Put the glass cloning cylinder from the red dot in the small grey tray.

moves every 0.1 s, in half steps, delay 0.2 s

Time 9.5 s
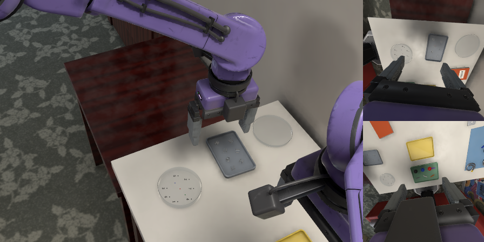C550 R545611293500600500544500410094e518554213 L524638356500600500595500532094e453544333

done
